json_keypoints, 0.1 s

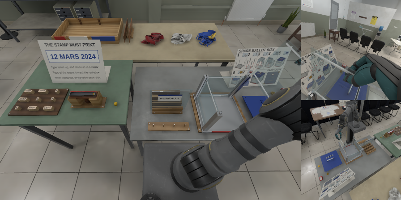R 446 -482 464, 53 -1 -85, 8 -99 6, 0, tips 14 34 104, 17 45 105, 4 44 105. Base. Head 0 56. Camera 11 157 819, 56 0 -83, 0 -100 0
{"arm": {"points": [383.1, -480.5, 565.6, 445.7, -471.8, 463.1, 447.3, -491.7, 464.3], "thumb": [13.6, 33.7, 104.1], "index": [17.0, 45.2, 105.5], "middle": [4.1, 44.1, 105.3]}, "base": [0.0, 0.0, 0.000], "head": [-0.001, 0.978]}

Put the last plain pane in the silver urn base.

{"arm": {"points": [382.7, -480.8, 556.2, 445.3, -472.1, 453.7, 446.9, -492.0, 454.9], "thumb": [15.9, 51.8, 96.1], "index": [16.6, 34.7, 101.2], "middle": [3.8, 37.7, 102.3]}, "base": [0.2, 0.0, 0.000]}
